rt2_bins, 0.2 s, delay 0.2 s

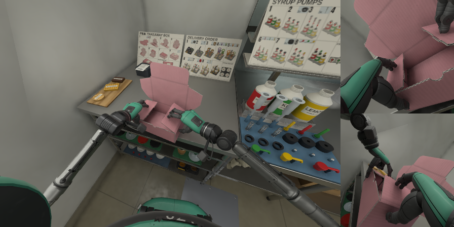R 440 31 94, 39 56 -73, 42 60 68, 71, tips 15 4 124, 24 90 125, 6 89 126, -10 40 66, -21 39 59. L 486 210 67, 38 -2 -93, -91 15 -38, 93, tips 14 1 125, 24 -108 123, 6 -107 123, -10 -42 59, -21 -40 53. Base. Head 7 42. Camera 115 16 508, 68 9 -73, 12 -99 -1

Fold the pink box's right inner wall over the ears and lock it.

0 129 130 126 113 139 130 68 128 128 128 127 127 128 128 128 128 128 128 128 128 128 128 128 128 128 128 128 128 48 128 128 128 128 128 128 128 128 128 128 128 128 128 128 128 128 128 128 128 128
